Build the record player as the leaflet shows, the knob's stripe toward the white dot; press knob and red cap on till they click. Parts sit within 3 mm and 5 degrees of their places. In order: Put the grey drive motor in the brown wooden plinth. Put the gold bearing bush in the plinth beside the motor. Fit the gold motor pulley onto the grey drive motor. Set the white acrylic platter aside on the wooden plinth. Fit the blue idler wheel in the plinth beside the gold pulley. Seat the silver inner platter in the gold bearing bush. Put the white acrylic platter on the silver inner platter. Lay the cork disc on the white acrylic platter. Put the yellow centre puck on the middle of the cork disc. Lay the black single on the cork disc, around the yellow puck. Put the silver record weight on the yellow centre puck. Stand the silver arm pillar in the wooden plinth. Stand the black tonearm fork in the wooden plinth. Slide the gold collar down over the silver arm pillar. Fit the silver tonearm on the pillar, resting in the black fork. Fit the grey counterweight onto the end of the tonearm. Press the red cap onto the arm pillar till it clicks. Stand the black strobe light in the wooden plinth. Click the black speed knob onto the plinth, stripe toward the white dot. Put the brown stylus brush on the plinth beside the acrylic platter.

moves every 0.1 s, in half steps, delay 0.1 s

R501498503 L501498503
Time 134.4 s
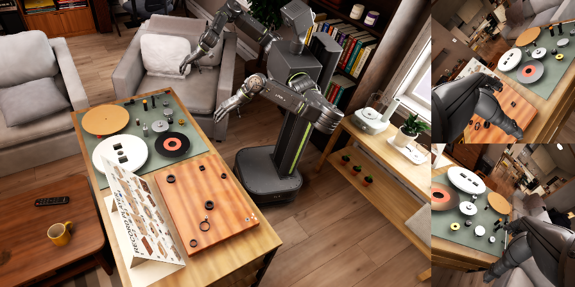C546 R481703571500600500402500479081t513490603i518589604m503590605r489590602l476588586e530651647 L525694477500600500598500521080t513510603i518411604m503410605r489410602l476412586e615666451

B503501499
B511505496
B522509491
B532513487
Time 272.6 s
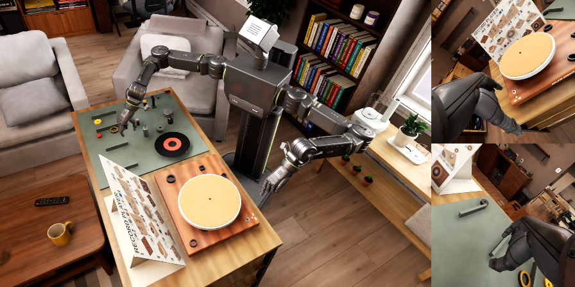C546 R409739495506600496428502431033t513508605i513570605m505537562r492534556l482533550e441691586 L567720407500600500582500557053t513506604i513417606m505463563r492466556l482467550e654688449

R383516587503518505500e505496522
R383518587503518505500e503496513
R384516586503518505500
R382516585503518505500
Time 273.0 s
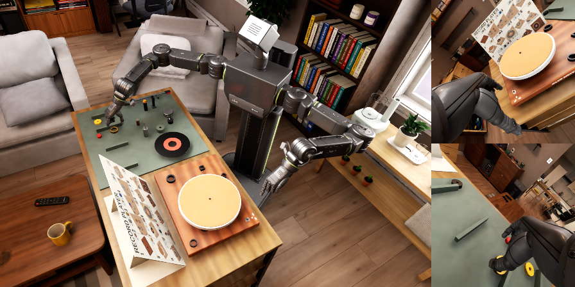C546 R389742509504600497422501438033t513508605i513570605m505537562r492534556l482533550e442691590 L567720407500600500582500557053t513506604i513417606m505463563r492466556l482467550e654688449

R382518585503518505500
R385518584503518505500
R392518579503518505500
R404522571503516505500
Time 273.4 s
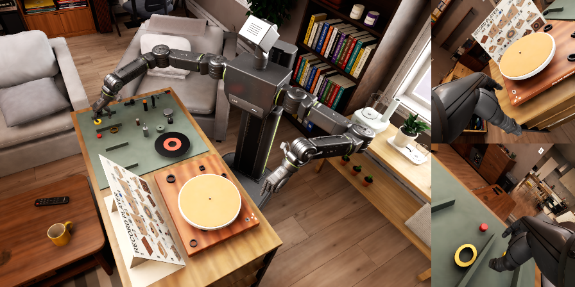C546 R370746523502600498416501446033t513508605i513570605m505537562r492534556l482533550e442692589 L567720407500600500582500557053t513506604i513417606m505463563r492466556l482467550e654688449

R430532551502512504500
R456540532
R480534515
hold
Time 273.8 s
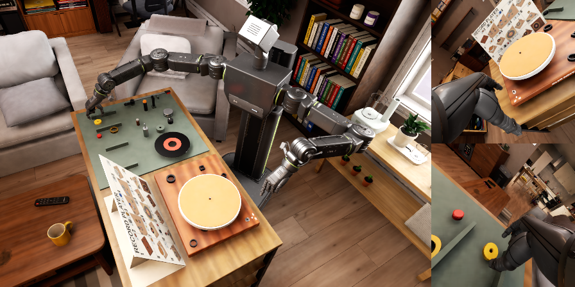C546 R359751531501600499413501451033t513508605i513570605m505537562r492534556l482533550e440694583 L567720407501600500582500557053t513506604i513417606m505463563r492466556l482467550e654688449

hold
hold
hold
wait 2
R503498500 L503500500
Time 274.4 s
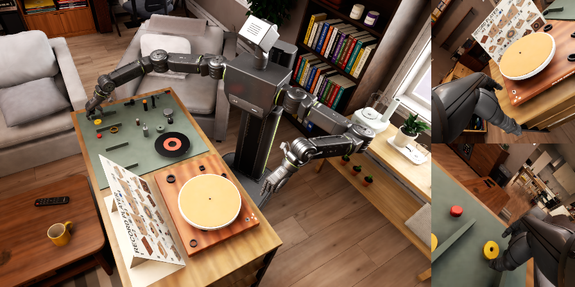C546 R358753531500600499412500452033t513508605i513570605m505537562r492534556l482533550e440695582 L567720407501600500582500557053t513506604i513417606m505463563r492466556l482467550e654688449

R504496498
hold
L503500500
R503498500
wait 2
R506512499502500501500
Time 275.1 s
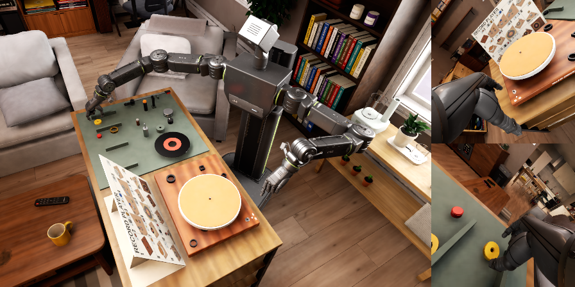C546 R358753531500600499412500452033t513508605i513570605m505537562r492534556l482533550e440695582 L567720406501600500582500557053t513506604i513417606m505463563r492466556l482467550e654688449

R507526501
R507536501
R504534501
R504524501
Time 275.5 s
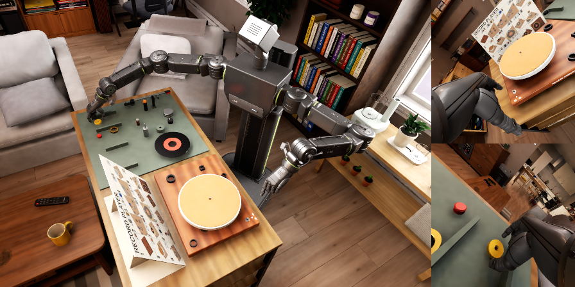C546 R359757531500600500412500452033t513508605i513570605m505537562r492534556l482533550e440696582 L567720406501600500582500557053t513506604i513417606m505463563r492466556l482467550e654688449

hold
hold
Rt500503500i500497500
Rt500508500i500491500
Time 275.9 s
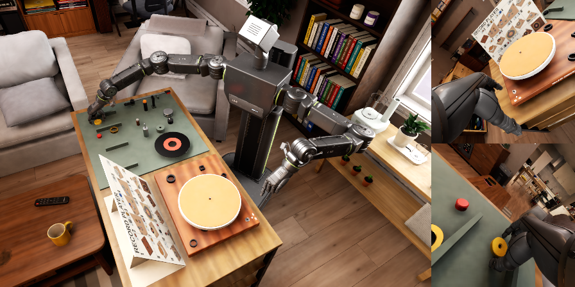C546 R359759531500600500412500452033t513508605i513570605m505537562r492534556l482533550e440697582 L567720406501600500582500557053t513506604i513417606m505463563r492466556l482467550e654688449

R502500501t500512500i500488500
Rt500508500i500492500
Ri501495499r500500499l500500499
Rt500508498i501491498m500500498r500500498l500500498
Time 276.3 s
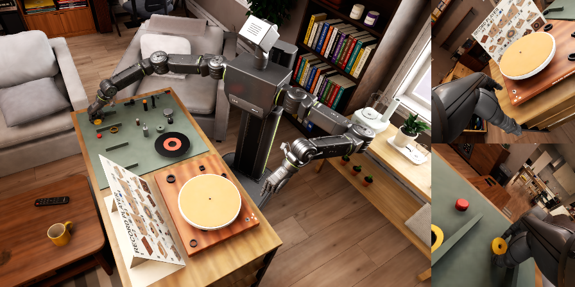C546 R359759531500600500412500452021t513516605i512563606m505537562r492534556l482533550e440697582 L567720406500600500582500557053t513506604i513417606m505463563r492466556l482467550e654688449

Rt501511497i502488497m500500497r500500497l501500498
Rl501500498
Rt501512498i501488498m500500497r500500498l501500498
Rr500500498l500500498
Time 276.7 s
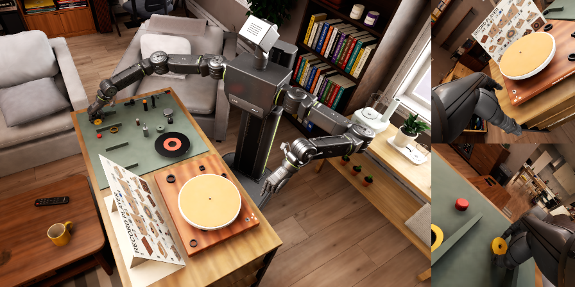C546 R359759531500600500412500452020t513517604i513561605m505537559r492533553l483533548e440697582 L567720406501600500582500557053t513506604i513417606m505463563r492466556l482467550e654688449

Rm500500497r500500498l500500498
hold
Rm500500498r500500498l500500498
R502490501m500500498r500500498
R502470501
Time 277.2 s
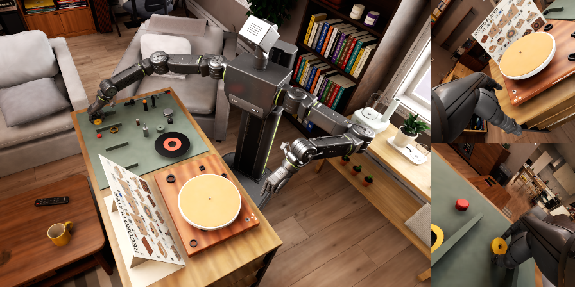C546 R359759531500600500413500452020t513517604i513561605m505537555r492533550l482533545e440697582 L567720406500600500582500557053t513506604i513417606m505463563r492466556l482467550e654688449

R502440501t501512498m500500498r500501498l500501499e500474510
R502410501
R502392501
R503386500
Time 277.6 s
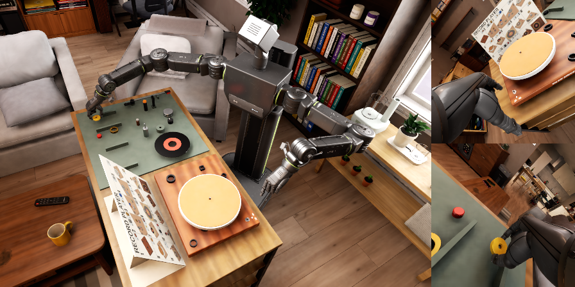C546 R359750531500600500412500452020t513517604i512561605m505537553r492534548l482534544e440694584 L567720406501600500582500557053t513506604i513417606m505463563r492466556l482467550e654688449

R502416501
R502466501m500501499r499501499l500501499
R502504501
R502516501
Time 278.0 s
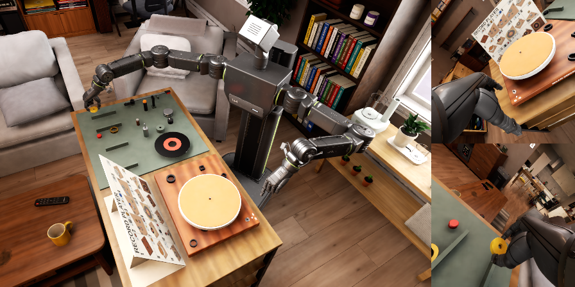C546 R359738531500600500412500452020t513517604i512561605m505538553r492535547l482535543e440690585 L567720406501600500582500557053t513506604i513417606m505463563r492466556l482467550e654688449

hold
hold
hold
hold
B500503497
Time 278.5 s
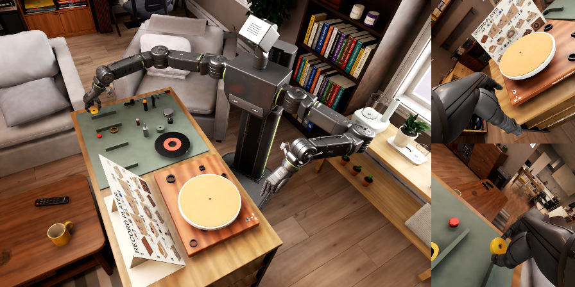C546 R359740531500600500412500452020t513517604i512561605m505538552r491535547l482535543e440691585 L567720406501600500582500557053t513506604i513417606m505463563r492466556l482467550e654688449

B500512486
B501526471
B503540456
B504551444
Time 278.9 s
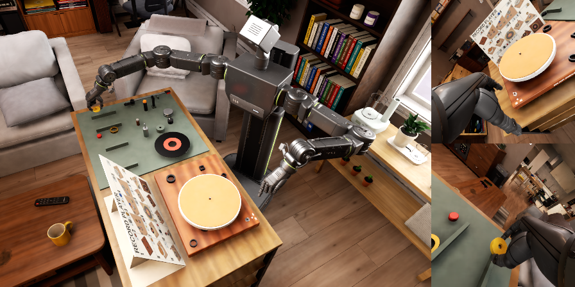C546 R361741537500600500411500455020t513517604i512561605m505538552r491535547l482535543e446691587 L564720404501600500584499554053t513506604i513417606m505463563r492466556l482467550e654688443

B505558434
B506563429
B506564427
B506562430
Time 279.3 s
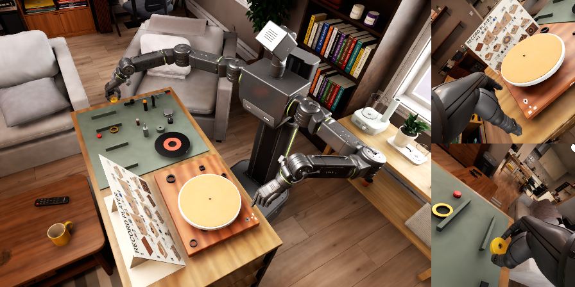C546 R378740555500600500405500470020t513517604i512561605m505538552r491535547l482535543e472691593 L558720393500600500592500540053t513506604i513417606m505463563r492466556l482467550e650688413

B505557436
B504549445
B503537457
B502524472
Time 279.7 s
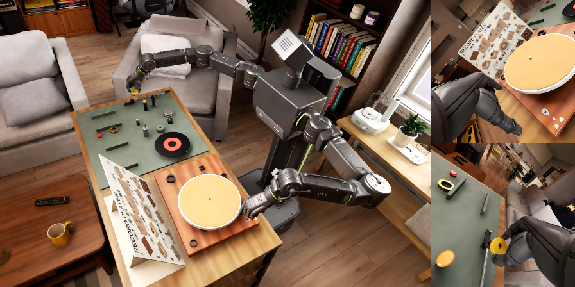C546 R404739576500600500400500491020t513517604i512561605m505538552r491535547l482535543e500691594 L545720379500600500598500520053t513506604i513417606m505463563r492466556l482467550e641688384

hold
hold
hold
hold
